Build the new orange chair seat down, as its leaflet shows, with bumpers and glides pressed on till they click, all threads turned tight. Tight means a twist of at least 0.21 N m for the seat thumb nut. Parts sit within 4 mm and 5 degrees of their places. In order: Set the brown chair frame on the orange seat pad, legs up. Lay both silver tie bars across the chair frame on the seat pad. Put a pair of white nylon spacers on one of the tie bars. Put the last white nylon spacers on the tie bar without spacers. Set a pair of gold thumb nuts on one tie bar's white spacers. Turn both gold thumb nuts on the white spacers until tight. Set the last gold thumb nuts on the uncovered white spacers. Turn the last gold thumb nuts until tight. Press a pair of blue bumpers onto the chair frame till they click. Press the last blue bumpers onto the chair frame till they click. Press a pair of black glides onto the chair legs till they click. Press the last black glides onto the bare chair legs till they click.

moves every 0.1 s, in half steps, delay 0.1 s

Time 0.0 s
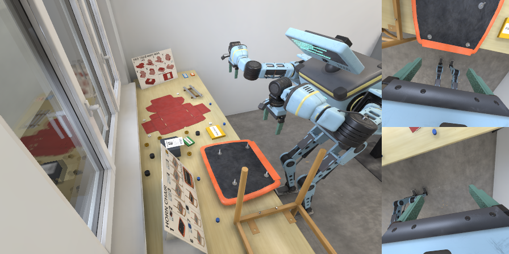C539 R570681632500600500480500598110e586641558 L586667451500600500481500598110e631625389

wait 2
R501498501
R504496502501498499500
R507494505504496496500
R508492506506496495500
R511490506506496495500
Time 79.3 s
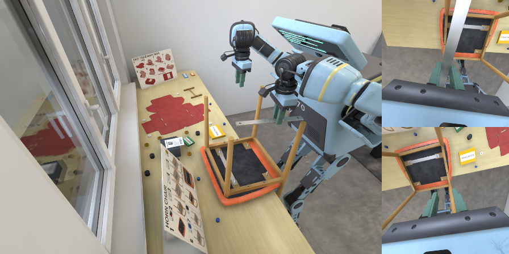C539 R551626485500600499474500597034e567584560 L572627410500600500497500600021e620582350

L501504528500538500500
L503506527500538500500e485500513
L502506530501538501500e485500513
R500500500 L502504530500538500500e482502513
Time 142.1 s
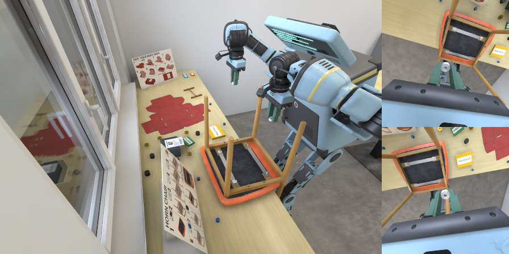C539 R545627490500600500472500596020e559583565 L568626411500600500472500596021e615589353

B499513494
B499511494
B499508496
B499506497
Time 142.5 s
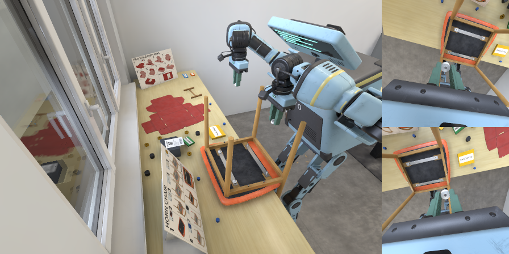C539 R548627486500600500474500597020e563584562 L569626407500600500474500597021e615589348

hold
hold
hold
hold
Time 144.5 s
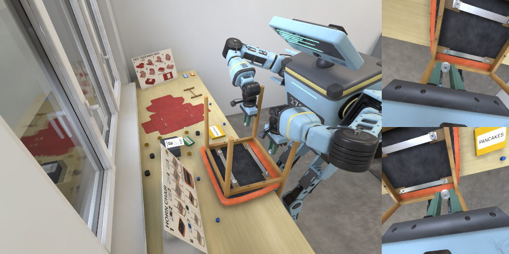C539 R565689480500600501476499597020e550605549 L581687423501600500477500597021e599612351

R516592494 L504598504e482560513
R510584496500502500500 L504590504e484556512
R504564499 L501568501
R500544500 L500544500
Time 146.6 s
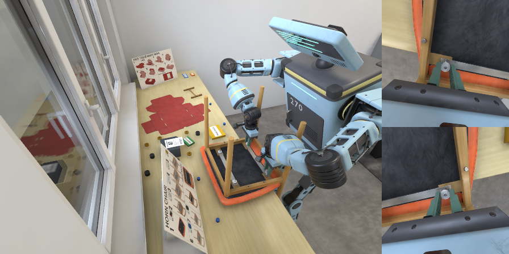C539 R571723479500600501477500597020e544628539 L583723425500600500477500597021e593635356

R499520499 L500520500
R499522499e501510492 L501524501e497510508
R499518499e499508493 L501520501
R499512499e500506497 L499512501
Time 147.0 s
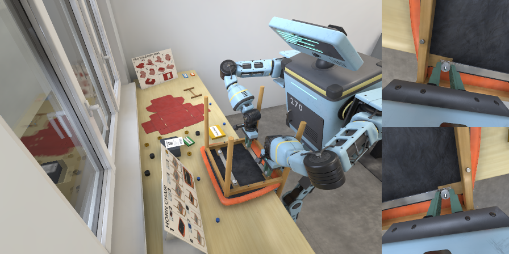C539 R571727479501600501477499597020e544630538 L583726425500600500477500597021e592637357

hold
hold
hold
R499502499500500500513 L500500500500500500513
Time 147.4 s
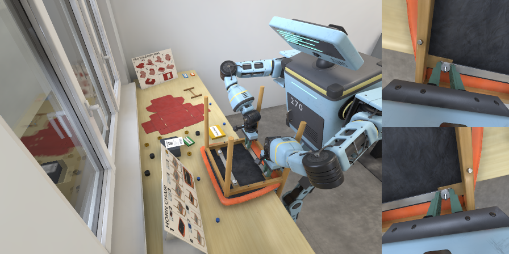C539 R571728479501600501477500597020e544631538 L583727425500600500477500597021e592637357

hold
hold
L500500500
hold
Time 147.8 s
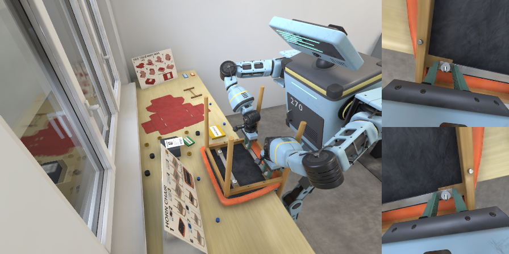C539 R570728478501600501477500597033e544631538 L583728425500600500477500597034e592637357

hold
R500474500 L500476500
R500448500 L500450500
R500424500 L500426500
R499412501e506436519 L500412497e507440486
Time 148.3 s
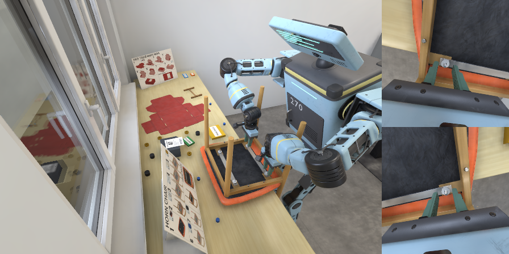C539 R570721478500600501477500597033e544627539 L583720425500600500477500597034e593634356

R493400501e511424525 L495400494e512428484
R487394503e518426532 L491394490e520430480
R478392506500498500500e523430541 L484392482e530432476
R474396510e526438544 L482396476e534438475
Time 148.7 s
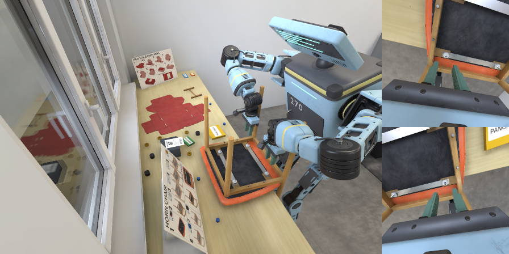C539 R568698479500600500477500597033e547612545 L582698423500600500477500597034e596620352

R471394510e528444544 L480394475e537442475
R471396510e530452540 L480396475500498500500e537446481
R470394511500500500500e529456536 L480394475
R470396511 L480396475
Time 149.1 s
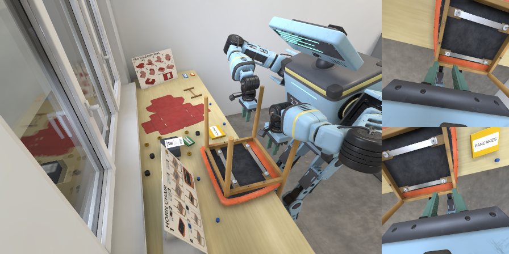C539 R562675481500600500476500597033e553600554 L578675418499600500476499597034e604607347

R471396510 L479396473
R471394510500498500500e527462516 L479396473
R470394511e526464514 L480396475499498499500
R470396511e523468511 L482396476
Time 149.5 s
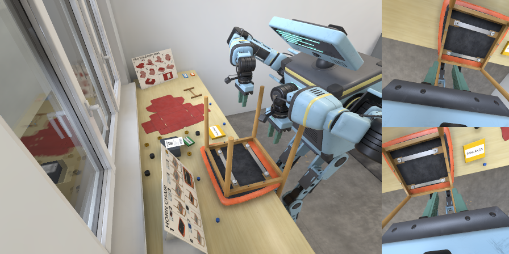C539 R555652484500600500475500597033e559591561 L574651412500600501476499597034e611598345

R471400510e521468503 L480400478
R473408508e517472498 L483410478
R478430506500498500500e510480494 L487430482
R487454503 L491454490
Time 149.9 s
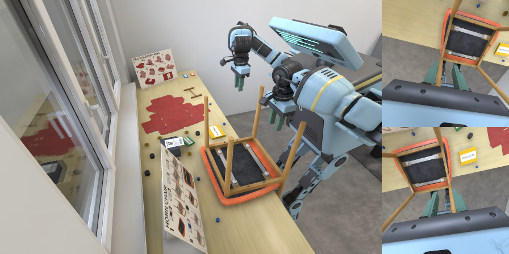C539 R549630486500600500475500597033e564585562 L570630407500600500475500597034e615590346

R494480502 L495478494
R499494501
hold
hold
hold
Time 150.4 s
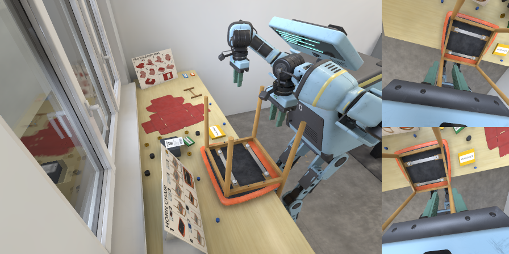C539 R548626486500600500475500597033e565583561 L569626406500600500475500597034e616588347

B500499501
B500497502
B501494503
B501492503
B501489504
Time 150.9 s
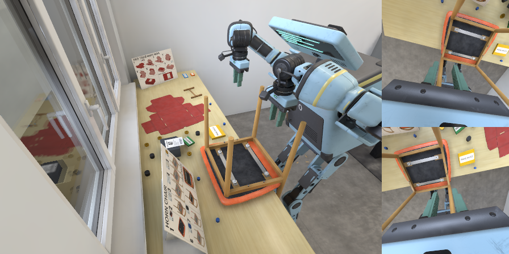C539 R548626486500600500474500597033e564583562 L569626407500600500475500597034e616588348

B501487506
B502485508
B502483508
B502481509
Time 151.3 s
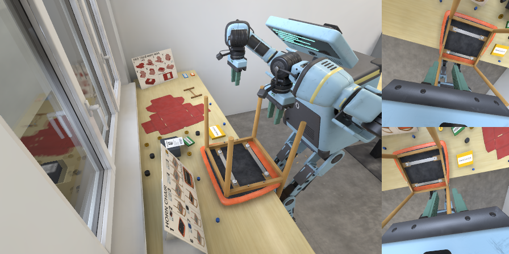C539 R546626490500600500472500596033e560583565 L568626411500600500473500596034e616588353

B502479510
B502477511
B503476512
B503474513
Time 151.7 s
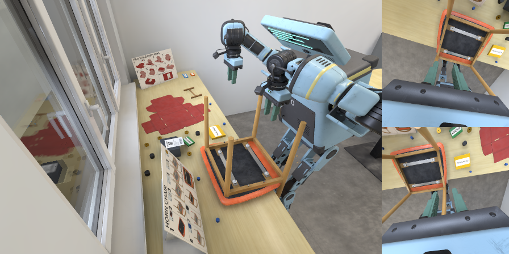C539 R542626495500600500470500595033e554583571 L567626417500600500470500595034e616588360

B503472514
B503470515
B504468515
B504467516
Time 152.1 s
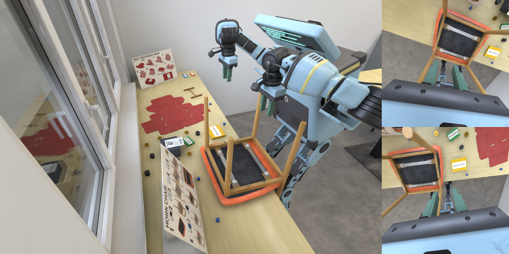C539 R536626502500600500465500594033e545583578 L565626424500600500466500594034e617588370

B504466516
B504465517
B504464518
B504463518
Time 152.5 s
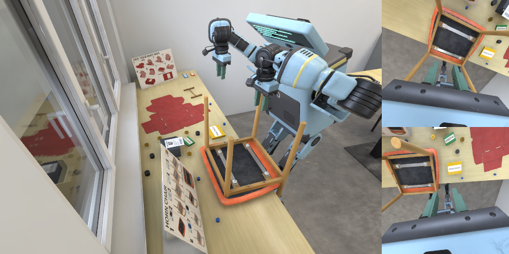C539 R529626510500600500461500592033e535583587 L562626434500600500462500592034e616588382

B504462518
B505461519
B505460519
B505460519
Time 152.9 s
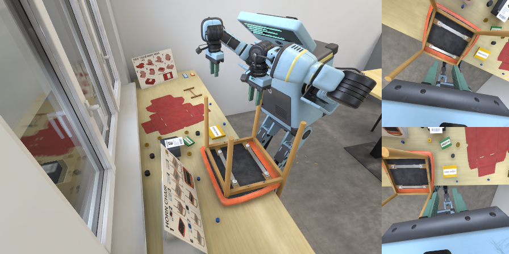C539 R521626519500600500456500590033e522583596 L558626445500600500456500590034e615588396

B505460519
B504460519
B504460520
B505460520
